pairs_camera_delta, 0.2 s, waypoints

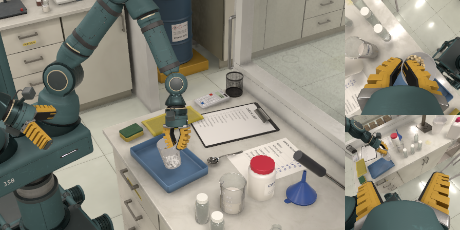R -313 37 1257, 82 40 41, 10 60 -79, 87. L 14 98 1513, 2 100 9, -93 -2 37, 2. Camera 1127, -4 -82 -57

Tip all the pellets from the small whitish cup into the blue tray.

R: position x=+0 y=+0 z=+0 | L: position x=-5 y=-17 z=+25 rotation rx=-1.1 ry=+12.2 rz=+1.0 grip=-2
